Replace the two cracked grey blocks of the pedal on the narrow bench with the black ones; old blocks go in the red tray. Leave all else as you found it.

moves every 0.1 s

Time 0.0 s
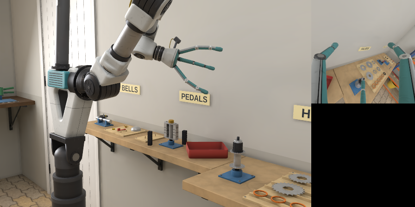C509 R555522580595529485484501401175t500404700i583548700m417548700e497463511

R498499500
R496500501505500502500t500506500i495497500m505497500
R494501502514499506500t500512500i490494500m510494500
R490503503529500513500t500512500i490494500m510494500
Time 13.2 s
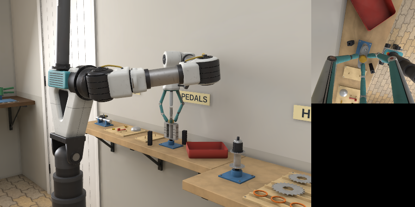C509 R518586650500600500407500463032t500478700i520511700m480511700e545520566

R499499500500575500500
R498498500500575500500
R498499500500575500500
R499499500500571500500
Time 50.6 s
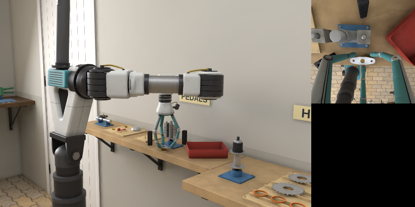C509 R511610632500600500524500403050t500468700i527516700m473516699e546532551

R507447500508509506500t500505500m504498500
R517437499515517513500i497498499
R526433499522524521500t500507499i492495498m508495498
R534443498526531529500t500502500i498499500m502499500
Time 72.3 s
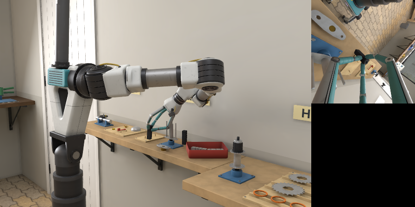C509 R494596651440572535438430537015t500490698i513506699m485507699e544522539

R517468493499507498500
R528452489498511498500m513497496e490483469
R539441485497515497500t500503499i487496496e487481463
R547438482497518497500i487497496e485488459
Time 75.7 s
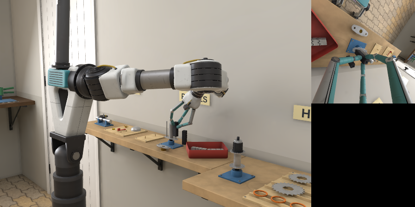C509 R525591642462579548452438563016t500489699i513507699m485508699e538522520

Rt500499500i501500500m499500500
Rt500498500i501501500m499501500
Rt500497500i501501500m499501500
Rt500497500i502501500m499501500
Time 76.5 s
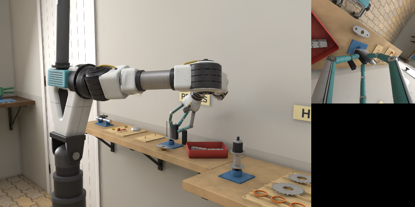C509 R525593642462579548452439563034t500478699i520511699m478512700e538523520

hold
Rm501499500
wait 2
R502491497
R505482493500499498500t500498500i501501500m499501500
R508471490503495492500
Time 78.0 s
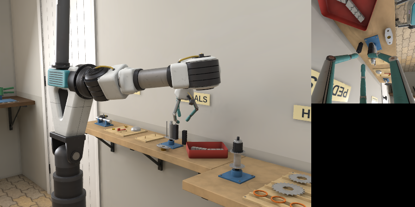C509 R531584643501584554401495510037t500475700i521512700m478513700e536518515

R500530514499476463500
R501529514499484476500
R501522512499492487500
R501513507
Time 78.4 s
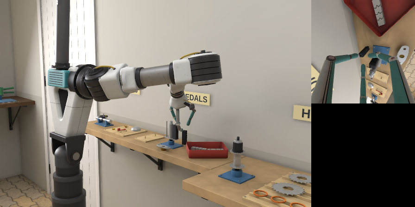C509 R532593647517581556405528488037t500475700i521512700m478513700e538516522

R500506504
hold
hold
hold
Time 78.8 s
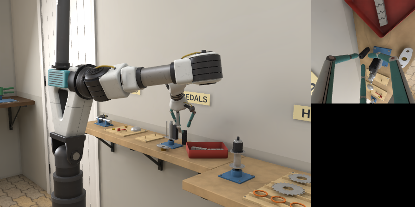C509 R533594648518581555405529487037t500475700i521512700m478513700e539516524

R500505503500499500500
R503512507500498500500
R504519512
R504521515500498500500
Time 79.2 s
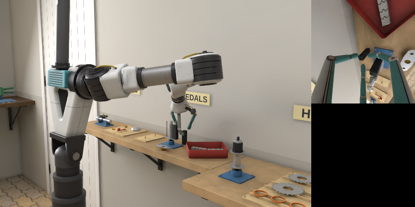C509 R534599650517581556405529486037t500475700i521512700m478513700e540517526

R503518513
R501513510
R500507506
R499503503
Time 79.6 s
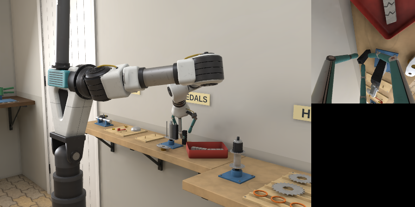C509 R535603654516581556405529485037t500475700i521512700m478513700e541517530

hold
Rt500504500i498499500m503498500
Rt500506500i496497500m504497500
Rt500506500m504497500
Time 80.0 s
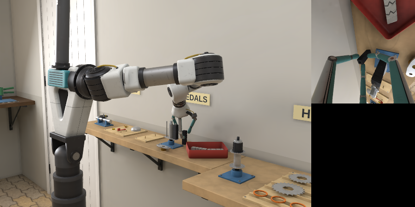C509 R535603654516581556406529485029t500480700i519511699m481510700e541518531

Rt500506500i496498500m505498500
Rt500506500i496498500m505498500
Rt500501500i496498500m501500500
Ri496498500
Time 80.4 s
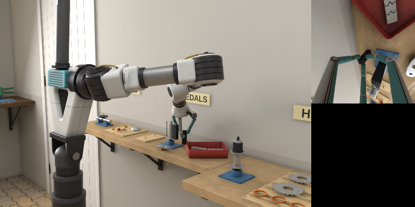C509 R535603654516581556406529485022t500483700i514508699m484510700e541518531

Ri496498500
Ri496498500
Ri496498500
Ri499500500
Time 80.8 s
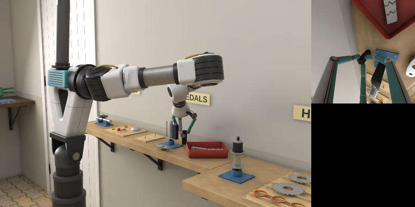C509 R535603654516581556406529485020t500483700i511506700m483510700e541518531

Rt500506498i495497498m506496498
Rt500510497i491495496m511493496
Rt500512496i487492494m515491494
R498498500i488493495
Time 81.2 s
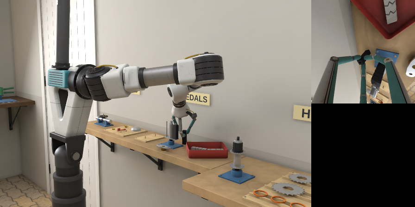C509 R535603654516581556406529485015t500486699i508505699m485510699e541518531

R498492500
R498485500m512490495e497494495
R499479500i488495495
R498478500
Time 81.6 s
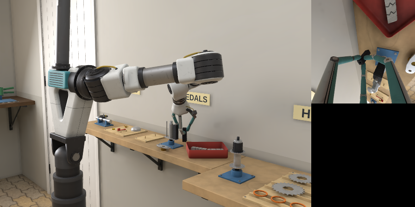C509 R535600654516581556406529485014t500486699i508504698m486510699e541516530

R499482500
R498489500
hold
hold
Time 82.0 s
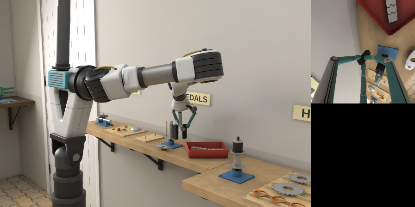C509 R535596654516581556405529485014t500486699i508505698m486510699e540515529

hold
R496492500498494494500t500509497i489495496m511489496
R493484500494487487500
R487472500488477477500t500508497i490496496m510490496
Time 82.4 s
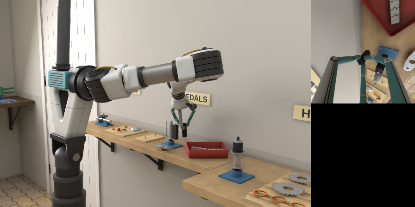C509 R534594654517582555408533480014t500486699i507505698m485509699e540514530

R483463499483468469500t500508498i491497497m510491496e497467519
R481458499478462464500i492497497e494456527
R480456499475458463500t500507498e491452529
R481458500472456464500i493496497m510492496e489453532
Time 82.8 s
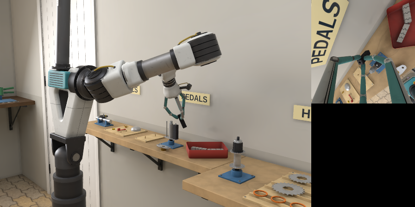C509 R529581653530584545447554435015t500486699i507505698m485509699e539501538

R481460500470456467500e486455533
R482463501468455469500e484457533
R482466501467455471500e483460533
R483469502465454474500e482464534
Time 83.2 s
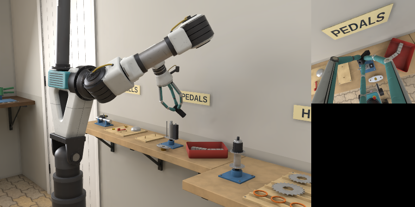C509 R525569652540585533505534406014t500485699i507505698m485509699e534486550

R484472502463454477500e482469534
R485475503461454480500e482473534
R485479504460454483500e483478535
R486482505459454486500e486483535
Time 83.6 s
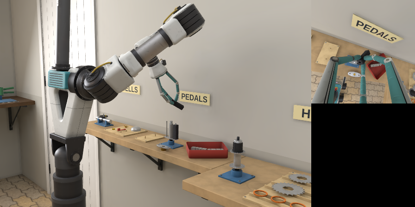C509 R521562652547587518555488417014t500485699i507505698m485509699e527476562

R486484505459454489500i494497498e487487535
R487487505458453492500e488491535
R488490505458453495500e489495534
R488493506458453498500e492500534
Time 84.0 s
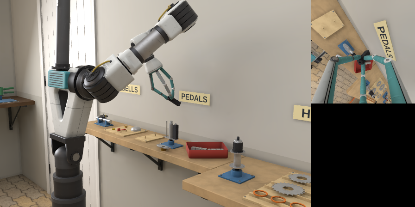C509 R517558652550587503583453469015t500485699i507505698m485509699e522471574

R489496506458453501500e493504535
R490499507458453505500e496508535
R491503507458453507500e497511534
R492508508459453511500e500516534
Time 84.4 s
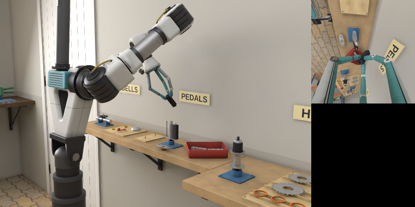C509 R514558653548587487584459536015t500485699i507505698m485509699e520473586

R493512509460453514500e502520533
R494516509461453518500e504524532
R495519509463454520500
R495520509467458520500
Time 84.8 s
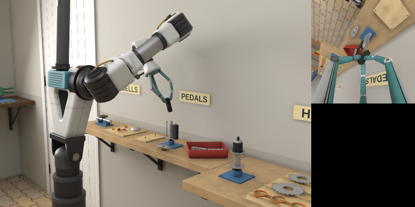C509 R512563655542587473555499583015t500485699i507505698m485509699e520480597

R496520508473464518500
R496519505482476513500
R497517502490487507500
R498512500496495503500
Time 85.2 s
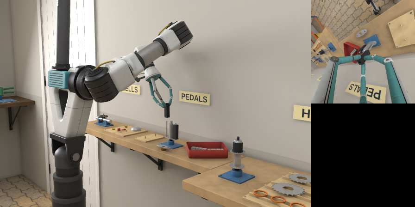C509 R511569657538586466531523592015t500485699i507505698m485509699e521487603

hold
R498503500500499500500
hold
hold
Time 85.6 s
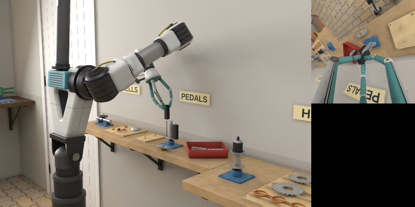C509 R511571657538586466529524593015t500485699i507505698m485509699e522488604

R499499500i495497498
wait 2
R499503500499500501500
R499508501499500502500
R499512501
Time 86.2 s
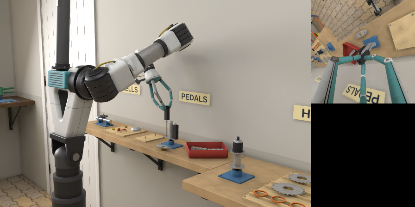C509 R511573657537586465529525592015t500485699i508505698m485509699e522489604

R499511501
R498508500
hold
hold
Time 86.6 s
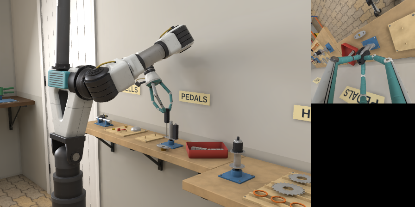C509 R511576657537586465528526592015t500485699i508505698m485509699e523491605

hold
hold
R498510500
R499522500e503510504
R499536500e504517508
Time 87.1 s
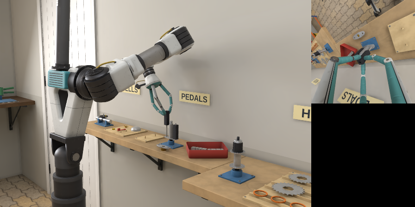C509 R511580657537586465528526592015t500485699i508505698m485509699e523492606

R499542500e504519509
R498538500
R498529500t500506498i497498499m508493497
R498516500t500502499i499499499m503498499
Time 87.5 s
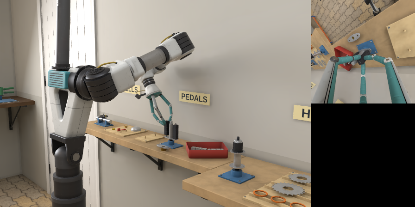C509 R511591657537586465529526592015t500485699i508505699m485509699e524498609

Rt500499500i501500500m499500500
Rt500499500i501501500m498501500
Rt500498500i501501500
Rt500498500i502502500m498501500
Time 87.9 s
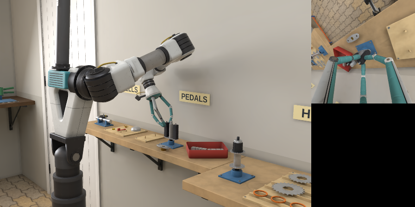C509 R511593657537586465528526592019t500483699i509506699m483511699e524499609

Rt500495500i506504500m495502500
Rt500495500i510505500
Rt500496500i508504501m498501500
Rm501499500
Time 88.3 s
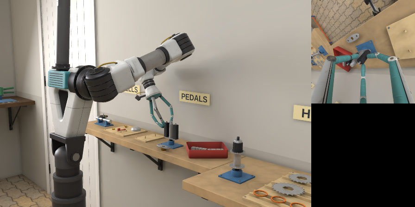C509 R511593657537586465528526592033t500478699i518510699m479513699e524499609

Rm501499500
Ri501501500
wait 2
R495490503
R491480505501501500500t500496500i503501500m497502500
R485470501505509498500t500491500i508504500m492504500
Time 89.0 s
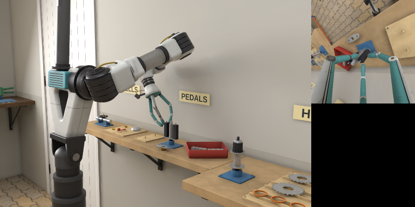C509 R510590658536586465529525592038t500474699i522513699m478513699e524498609

R481466492511519496500m493504500
R479469478517533493500t500495500
R479475466522543492500e510476460
R481482461524550491500e513478453
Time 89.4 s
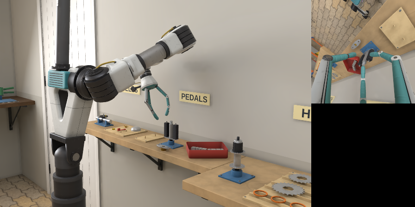C509 R504581651531590470561505579052t500468699i528516699m472516699e525491602

R484488462524553492500e513481451
R488494466523555493500e513487452
R493499470522556494500e513492452
R497503473521557496500e512496452
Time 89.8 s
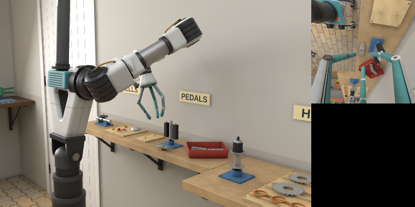C509 R500580641523595479594484529052t500467699i528516699m472516699e529485586

R499505475520557497500e512500452
R502508478518557498500e512502452
R505512480517558499500e511506454
R509516484515558501500e511510456
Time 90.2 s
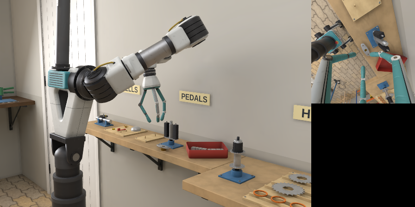C509 R500582635515598486594482471052t500467699i528516699m472516699e532485571

R513520487514558502500e512515457
R517524491513558503500e516528460
R521529494511557504500e518535461
R520535497509551504500e518540469
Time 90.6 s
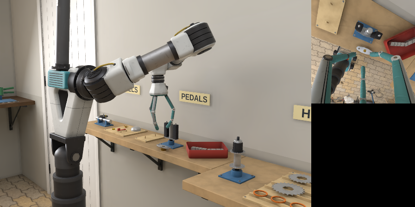C509 R505590632505600495557493418052t500467699i528516699m472516699e537492558

R518538499507542504500e516542476
R510535500504527503500e512534488
R504528500e508524495
R500517500e504513499
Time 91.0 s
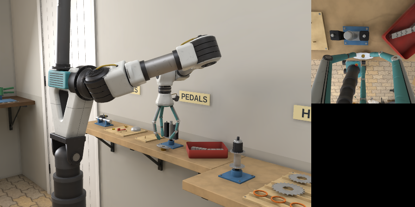C509 R510602632499600500523500403052t500467699i528516699m472516699e541503554

hold
hold
R499500500
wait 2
R499505500
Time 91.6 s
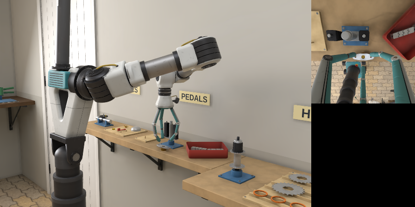C509 R510604632500600500522500403052t500467699i528516699m472516699e542504554

R499511500
R499518500
R499521500
R498518500
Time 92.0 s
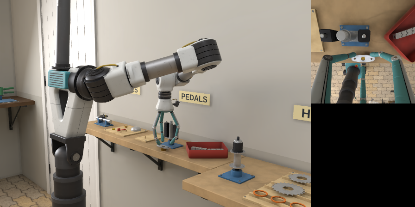C509 R510609632500600500523500403052t500467699i528516699m472516699e543506555

R498514500
hold
R499503500
hold
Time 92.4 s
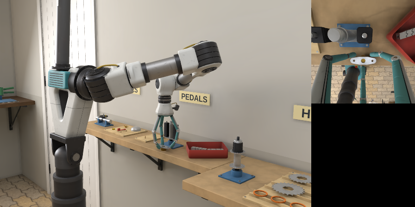C509 R510613632500600500523500403052t500467699i528516699m472516699e543508556

Rt500502500i498499500m502499500
Rt500504500i496498500m504498500
Rt500504500i496498500m504498500
Rt500504500i496498500m504498500
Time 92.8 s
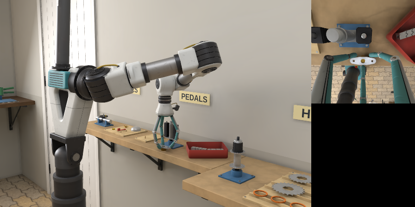C509 R510613632500600500523500403044t500471699i525514699m476514699e543508556

Rt500504500i496498500m504498500
Rt500504500i496498500m504498500
Rt500504500i496498500m504498500
Rt500501500i498499500m502499500
